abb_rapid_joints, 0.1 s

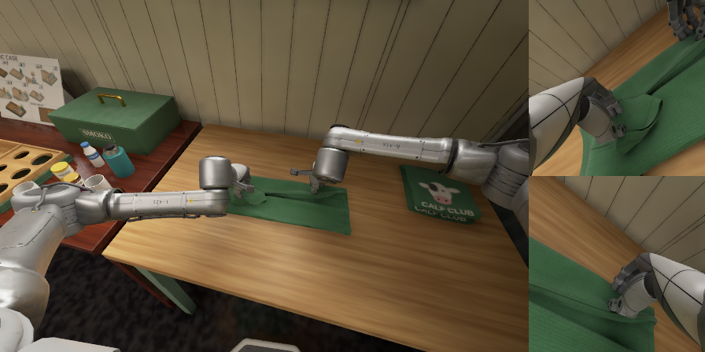R joints 72 44 -79 96 -138 71 -95, 650 -103 19, 1 0 -100, 99 -13 1, 18, tips 16 34 134, 24 68 134, 7 69 135, -11 67 131. L joints 45 49 -68 121 21 -75 76, 600 141 21, 3 0 -100, -99 13 -3, 22, tips 15 -31 134, 23 -69 134, 7 -70 135, -11 -67 131. Torso joints 692. Base. Head 7 46. Camera 136 10 592, 69 8 -72, 12 -99 0
T_ROB_R: MoveAbsJ [71.6,43.6,-78.8,96.1,-137.7,71.4,-95.4], vmax, fine, tool0;
T_ROB_R: g_MoveTo 18.3;
T_ROB_R: Set_thumb [15.9,34.1,133.8];
T_ROB_R: Set_index [24.2,68.0,134.3];
T_ROB_R: Set_middle [6.9,69.2,134.7];
T_ROB_R: Set_ring [-11.5,66.6,131.4];
T_ROB_L: MoveAbsJ [45.2,49.4,-68.2,120.9,20.9,-74.9,76.3], vmax, fine, tool0;
T_ROB_L: g_MoveTo 22.4;
T_ROB_L: Set_thumb [15.4,-31.0,133.7];
T_ROB_L: Set_index [23.5,-69.2,134.0];
T_ROB_L: Set_middle [6.8,-70.1,134.7];
T_ROB_L: Set_ring [-11.4,-66.6,131.4];
Set_torso [692.4];
Set_base [0.0,0.0,0.0];
Set_head [6.9,45.8];

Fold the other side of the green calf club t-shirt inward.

T_ROB_R: MoveAbsJ [71.5,43.7,-78.9,96.6,-137.9,71.7,-95.0], vmax, fine, tool0;
T_ROB_R: g_MoveTo 35.5;
T_ROB_R: Set_thumb [13.9,22.1,133.8];
T_ROB_R: Set_index [25.2,76.0,135.3];
T_ROB_R: Set_middle [6.9,78.2,135.7];
T_ROB_R: Set_ring [-11.5,72.6,131.4];
T_ROB_L: MoveAbsJ [44.8,49.6,-68.3,121.5,20.5,-75.3,76.4], vmax, fine, tool0;
T_ROB_L: g_MoveTo 40.5;
T_ROB_L: Set_thumb [13.4,-19.0,133.7];
T_ROB_L: Set_index [24.5,-78.2,134.0];
T_ROB_L: Set_middle [6.8,-79.1,134.7];
T_ROB_L: Set_ring [-11.4,-73.6,131.4];
Set_base [0.2,0.1,0.0];
